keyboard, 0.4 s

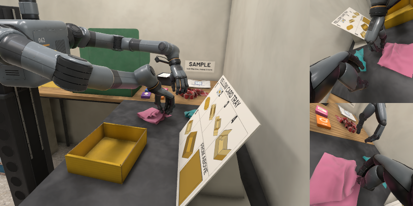R 44 395 934, 0 100 0, 87 0 50, 0, tips 18 41 121, 24 57 124, 6 58 123, -13 55 121. L 117 334 1071, 0 100 0, -39 0 92, 34, tips 17 -21 124, 26 -72 125, 6 -72 124, -15 -73 121. Base. Camera 444, 0 35 93, 100 -1 0

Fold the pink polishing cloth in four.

R> a15 r30 s16 q7 thumb -1 1 0 index 0 -1 0 ring 0 -1 0
